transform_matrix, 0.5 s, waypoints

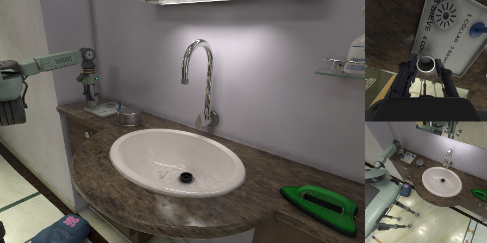R 700 325 910, 0 0 -100, 31 -95 0, 42. Base. Camera 66 -848 1269, 73 58 -36, 64 -77 4
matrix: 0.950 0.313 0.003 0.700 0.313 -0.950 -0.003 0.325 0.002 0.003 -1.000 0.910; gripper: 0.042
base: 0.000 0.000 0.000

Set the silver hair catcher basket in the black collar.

matrix: 0.950 0.312 0.002 0.697 0.312 -0.950 -0.003 0.264 0.001 0.004 -1.000 0.967; gripper: 0.036
